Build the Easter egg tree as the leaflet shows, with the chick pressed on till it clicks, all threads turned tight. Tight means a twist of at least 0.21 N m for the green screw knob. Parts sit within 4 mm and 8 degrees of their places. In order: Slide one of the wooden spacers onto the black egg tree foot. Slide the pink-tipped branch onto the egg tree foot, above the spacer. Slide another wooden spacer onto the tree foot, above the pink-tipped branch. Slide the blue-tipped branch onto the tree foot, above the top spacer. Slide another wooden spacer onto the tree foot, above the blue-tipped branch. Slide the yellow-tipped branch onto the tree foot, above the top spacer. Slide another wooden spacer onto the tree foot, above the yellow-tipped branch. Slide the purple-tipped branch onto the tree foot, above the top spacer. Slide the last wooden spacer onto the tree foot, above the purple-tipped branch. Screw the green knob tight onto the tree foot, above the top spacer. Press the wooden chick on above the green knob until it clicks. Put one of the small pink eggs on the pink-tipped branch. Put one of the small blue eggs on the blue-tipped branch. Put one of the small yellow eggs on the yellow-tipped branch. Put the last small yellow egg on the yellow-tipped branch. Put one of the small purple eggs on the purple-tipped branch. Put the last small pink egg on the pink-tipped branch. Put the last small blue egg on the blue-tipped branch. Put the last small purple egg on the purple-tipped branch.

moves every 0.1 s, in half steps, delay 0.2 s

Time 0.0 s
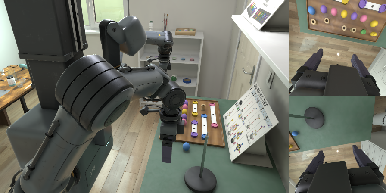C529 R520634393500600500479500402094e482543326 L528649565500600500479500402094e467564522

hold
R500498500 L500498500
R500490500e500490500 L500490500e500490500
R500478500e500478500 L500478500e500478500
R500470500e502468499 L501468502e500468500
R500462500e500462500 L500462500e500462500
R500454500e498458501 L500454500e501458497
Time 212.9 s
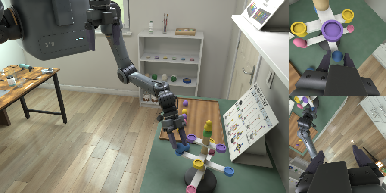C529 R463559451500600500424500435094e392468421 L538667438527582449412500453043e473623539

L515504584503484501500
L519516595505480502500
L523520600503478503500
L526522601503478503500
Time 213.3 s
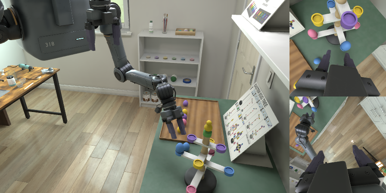C529 R463559451500600500424500435094e392468421 L540666454531583454417500444050e467623549

L524522602505478502500
L524522602503478503500
L524522602503478503500
L524522602504478505500
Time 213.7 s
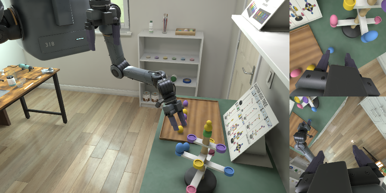C529 R463559451500600500424500435094e392468421 L545670477537585462428500430050e460621558

L526520601504478505500
L524522602503478503500
L524522602503478503500
L524522602503476503500
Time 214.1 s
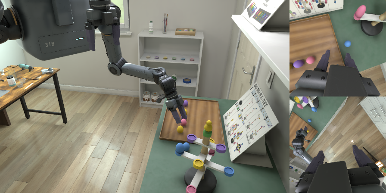C529 R463559451500600500424500435094e392468421 L551675500539587471441500419050e456619565

L523520600503476503500
L521522601502478506500
L522522603502478506500
L523520600502478506500
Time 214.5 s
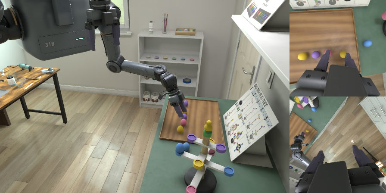C529 R463559451500600500424500435094e392468421 L556680523541589480456500410050e455617569

L520520593501480504500
L519516583503482503500
L514514570503484503500
L512510553501488502500
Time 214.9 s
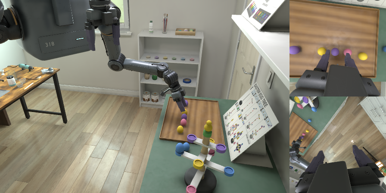C529 R463559451500600500424500435094e392468421 L561684542541590486469499405050e456616571

L506508534501492502500
L505504519
L504502509500498500500
hold
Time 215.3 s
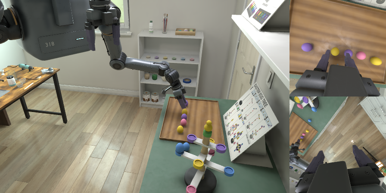C529 R463559451500600500424500435094e392468421 L563687555540591491479500402050e459615573

hold
hold
L502510499
L504522500
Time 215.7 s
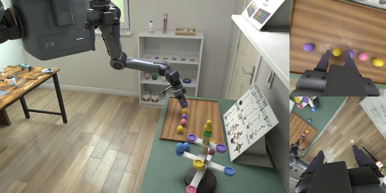C529 R463559451500600500424500435094e392468421 L563687555540591491479500402050e459615573

L508536499
L510550498
L509550496
L507542497
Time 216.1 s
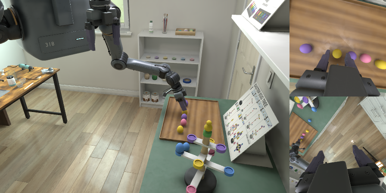C529 R463559451500600500424500435094e392468421 L565695555540591491479500402050e462615572

L506528500
L503516501
L500508500
hold
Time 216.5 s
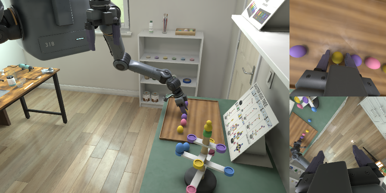C529 R463559451500600500424500435094e392468421 L566702555540591491479500402050e465616571

hold
L500500500500500500471
hold
hold
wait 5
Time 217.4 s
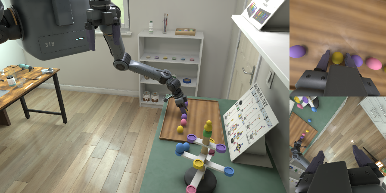C529 R463559451500600500424500435094e392468421 L566702555540591491479500402047e465616571

hold
hold
L500490500
L499478498
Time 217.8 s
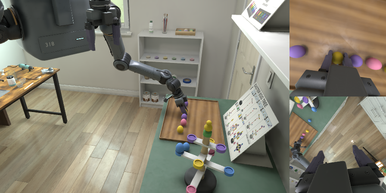C529 R463559451500600500424500435094e392468421 L566702555540591491479500402035e465616571

L500462496
L499448487
L501446468500504500500
L500452442500506500500
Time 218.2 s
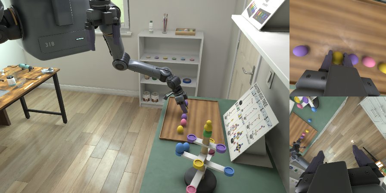C529 R463559451500600500424500435094e392468421 L566694554540591491479500402035e462616572

L501458418500506500500
L502464405500508500500
L502468399500510500500
L500468399500510500500
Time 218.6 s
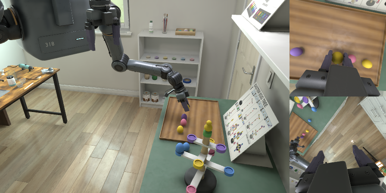C529 R463559451500600500424500435094e392468421 L566684537540591490474500403035e463618567

L500468397500508500500
L501468397500508500500
L501468397498510501500
L500466397498510501500
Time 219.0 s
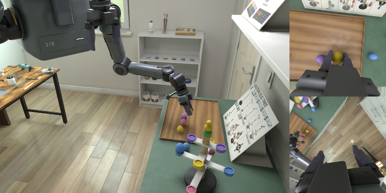C529 R463559451500600500424500435094e392468421 L566677514539591487468501405035e467620559

L500468399500510500500
L502468399500510500500
L502466399500508500500
L500468397500508500500
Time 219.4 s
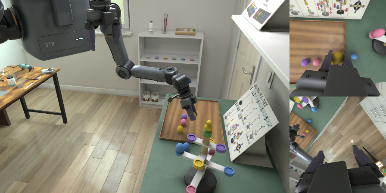C529 R463559451500600500424500435094e392468421 L566670492538591484460500408035e473622549

L500468399500510500500
L500466399500510500500
L500466397500508500500
L500468399500508500500
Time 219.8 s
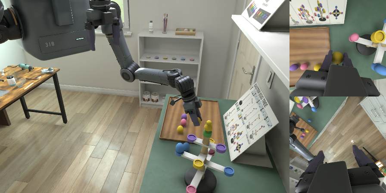C529 R463559451500600500424500435094e392468421 L566663472537591482455500411035e479621540

L502470405498508501500
L505476412498508501500
L511484427500506500500
L518492442500506500500
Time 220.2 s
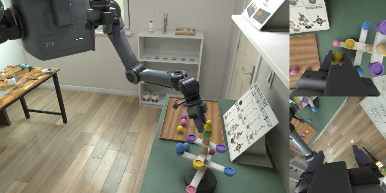C529 R463559451500600500424500435094e392468421 L567657450535591479450500414035e487618527

L521500460
L520506473
L516508485
L512504493
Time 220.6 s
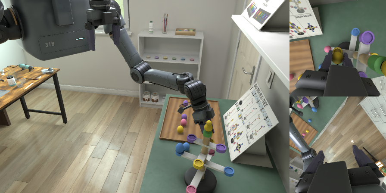C529 R463559451500600500424500435094e392468421 L571656438534591478447500415035e495613518

L506502498
hold
hold
hold
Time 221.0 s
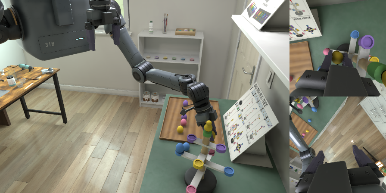C529 R463559451500600500424500435094e392468421 L573657436534591478447500415035e497611517

L500502500
L501506502
L501508502
L498510501
L498510501
L500508500500500500510
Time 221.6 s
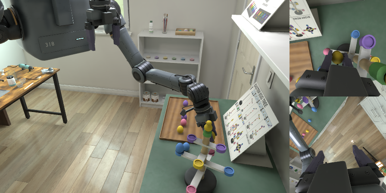C529 R463559451500600500424500435094e392468421 L573658437534591478447500415035e497612517

L500504500500500500508
hold
hold
hold
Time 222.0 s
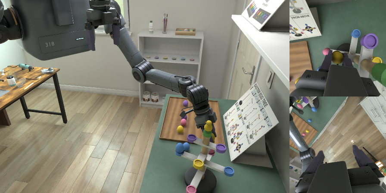C529 R463559451500600500424500435094e392468421 L572659437534591478447500415035e497612517

hold
hold
hold
hold
hold
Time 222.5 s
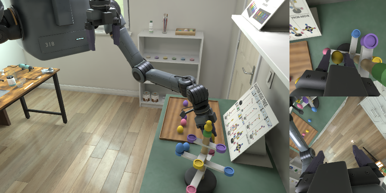C529 R463559451500600500424500435094e392468421 L572660437534591478447500415043e497612517

hold
L497492503
L493480505
L486466509
L482456513500498500507
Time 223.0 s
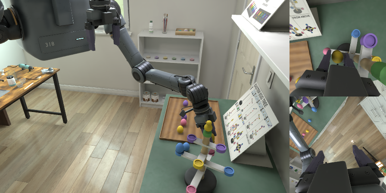C529 R463559451500600500424500435094e392468421 L572658437534591478447500415043e497612518

L480462525501494502500
L478480538503490503500
L477506558503480503500
L475530576502474506500
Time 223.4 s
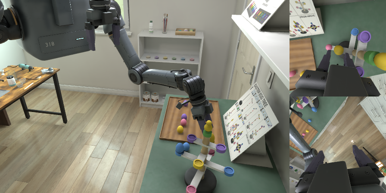C529 R463559451500600500424500435094e392468421 L567650443534592480450500413050e490615519

L475546586503470507500
L476552588503468507500
L477556590503466507500
L475558591503466507500
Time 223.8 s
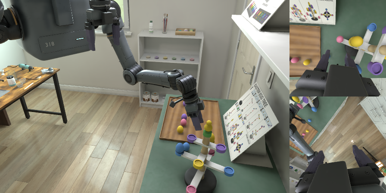C529 R463559451500600500424500435094e392468421 L562659461533594489471500404050e482620530

L475556591503466507500
L477554590501466508500
L477554590501468508500
L474554589501468508500
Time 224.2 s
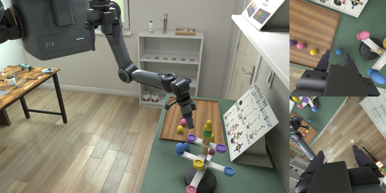C529 R463559451500600500424500435094e392468421 L556671482529596499497500400050e473622541

L476552584498468507500e466500534
L479546574498472507500
L483538562500478504500
L485530544500482504500
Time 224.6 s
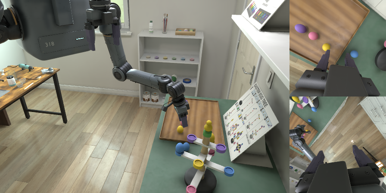C529 R463559451500600500424500435094e392468421 L551682500523597505521500402050e465623549

L491518531499488503500
L496510517501494502500
L497506510
L501502502500498500500
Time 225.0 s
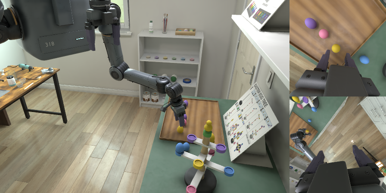C529 R463559451500600500424500435094e392468421 L549687508520598506530500405050e462623550

L500500500
hold
L500502500
L501510502
L504522505
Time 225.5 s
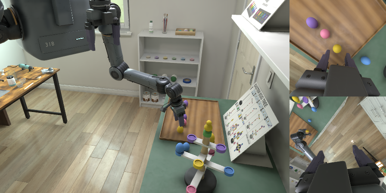C529 R463559451500600500424500435094e392468421 L549687508520598506531500405050e462623550

L508536505
L510548503
L510550503
L508542503
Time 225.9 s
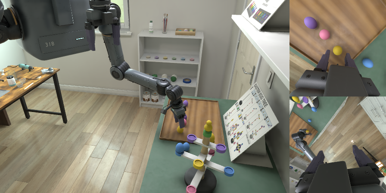C529 R463559451500600500424500435094e392468421 L550694509520598507531500405050e465622551

L504528500
L503518501
hold
L500502500
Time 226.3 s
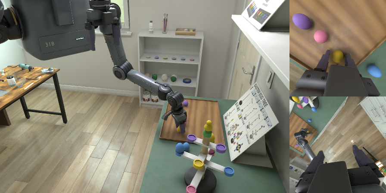C529 R463559451500600500424500435094e392468421 L551702509520598507531500405050e467622551

L500500500500500500471
hold
L500500500
hold
hold
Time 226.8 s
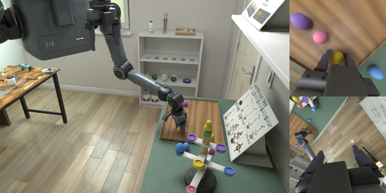C529 R463559451500600500424500435094e392468421 L552703510520598507531500405050e467622551

hold
hold
hold
L500492500
L500480500
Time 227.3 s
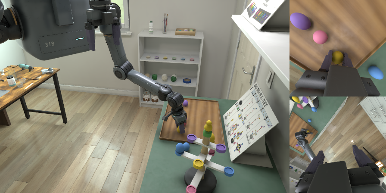C529 R463559451500600500424500435094e392468421 L552703509520598507531500405035e467622551

L499462496
L496448491
L490444474
L481446456
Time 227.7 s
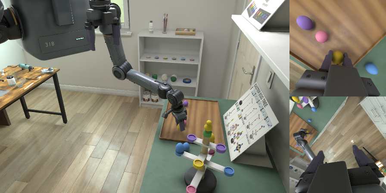C529 R463559451500600500424500435094e392468421 L551695508520598506531500405035e465622551

L474450437500502500500
L468454422
L465456415
L467458414
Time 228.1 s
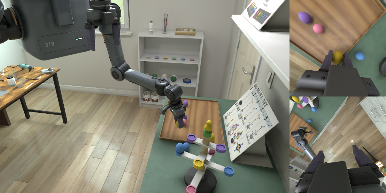C529 R463559451500600500424500435094e392468421 L546683495520598506530500405035e464623548

L467458414500502500500
L465456415
L465456415
L465458415501502502500
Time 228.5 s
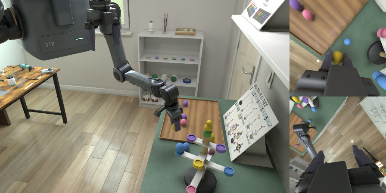C529 R463559451500600500424500435094e392468421 L538674476521598506529500404035e469623542

L465456415
L465456415
L472460414498502501500
L480464413
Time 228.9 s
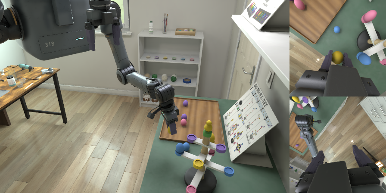C529 R463559451500600500424500435094e392468421 L530664457520598507529501404035e475622532

L494470410
L506478410
L524484412500502500500
L537490411
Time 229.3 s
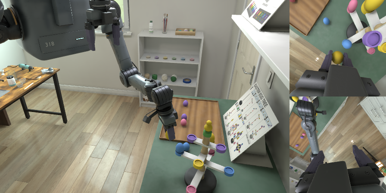C529 R463559451500600500424500435094e392468421 L528657437520598506528500404035e481618516

L545494410499504498500
L548496411497506499500
L549496419
L549496432498504501500
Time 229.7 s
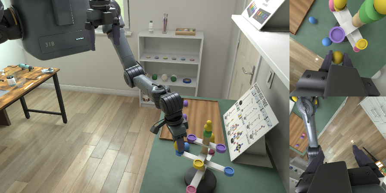C529 R463559451500600500424500435094e392468421 L537656418520598506525501403035e489608497

L547498450500504500500
L543502467499504498500
L535506485
L529510498
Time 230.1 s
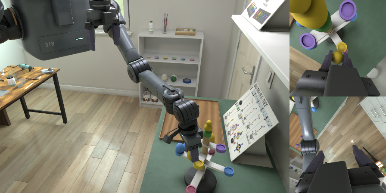C529 R463559451500600500424500435094e392468421 L548656406520598505523501403035e495594483

L522508502
L513504501
hold
L501500502
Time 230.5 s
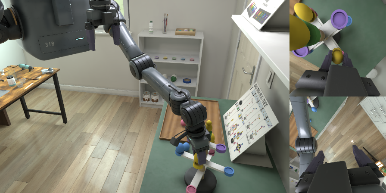C529 R463559451500600500424500435094e392468421 L552657405521598505522500403035e497591481

hold
hold
L500504500
L500506500
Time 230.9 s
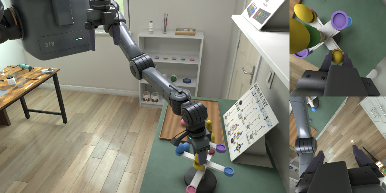C529 R463559451500600500424500435094e392468421 L553657406521598505522500403035e497591481

L498508501
L499510503
L501512502
L500508500500500500510
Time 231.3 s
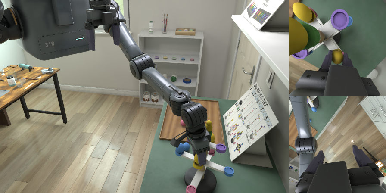C529 R463559451500600500424500435094e392468421 L552659406521598505522500403035e497591481

L499504498500500500508
L500502500
hold
hold
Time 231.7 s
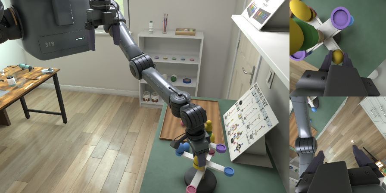C529 R463559451500600500424500435094e392468421 L552660406521598505522500403040e497591481

hold
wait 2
L496492500
L489482498
L479468495
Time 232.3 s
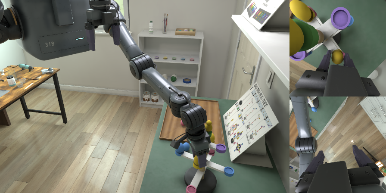C529 R463559451500600500424500435094e392468421 L552660406521598505522500403043e496591481

L473458497500500500507
L469456509500504500500
L468462529500506500500
L469472553502510499500
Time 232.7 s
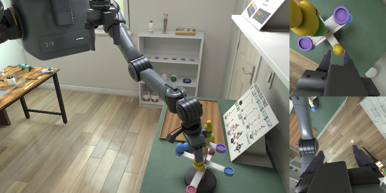C529 R463559451500600500424500435094e392468421 L547651406521598504521500402043e494597485

L470480573502514499500
L473488592502516499500
L477494598502518499500e460556575
L485502600501512502500
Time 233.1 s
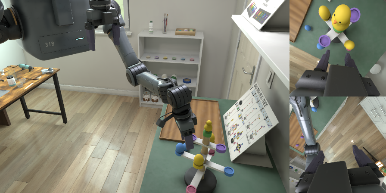C529 R463559451500600500424500435094e392468421 L540646421522597502512500401050e489610500

L495508598501504502500
L505516597501498502500
L515524595501492504500
L525532593502482506500
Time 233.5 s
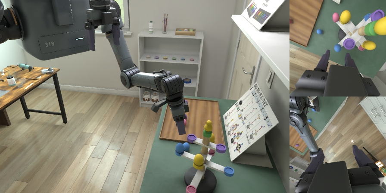C529 R463559451500600500424500435094e392468421 L539647443522598501507499400050e480619515

L535536592500476506500
L534540590500474504500
L530542589500474504500
L524544591500474504500
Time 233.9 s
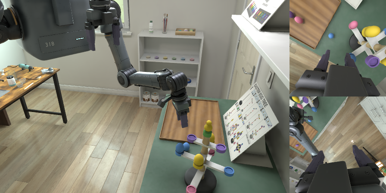C529 R463559451500600500424500435094e392468421 L545655463517598504523500403050e475622525

L518544592498474505500
L512544594498474505500
L510544593499476503500
L508544593501476502500
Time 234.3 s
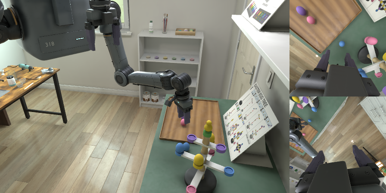C529 R463559451500600500424500435094e392468421 L549663481512599505540500408050e471623530

L510542595500478500500
L515540595501478497500
L517540596503480497500
L520538597505482496500
